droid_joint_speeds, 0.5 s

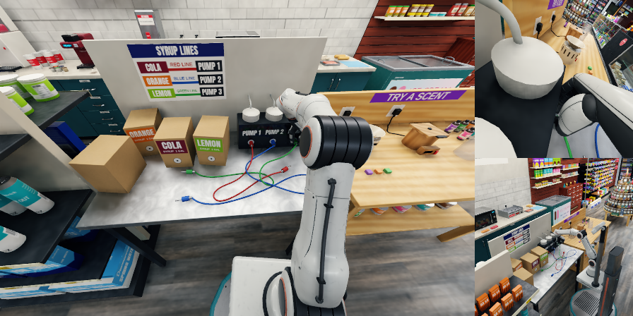R joints 2 29 81 -57 75 84, 736 -126 62, 16 9 -98, 4 -100 -9, 14, tips 22 50 176, 34 86 178, 9 84 178, -14 60 82, -30 58 74. Torso joints 403. Base. Camera 25 161 622, 71 4 -71, 6 -100 0

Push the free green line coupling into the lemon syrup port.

[-0.24, -0.51, 0.56, -0.15, -0.15, 0.01, 0.77, -0.003, -0.028, 0.006, 0.002, 0.018, 0.003, 0.000, 0.019, 0.004, 0.000, -0.002, 0.014, -0.002, -0.001, 0.011, 0.000, 0.000, 0.000, 0.000]
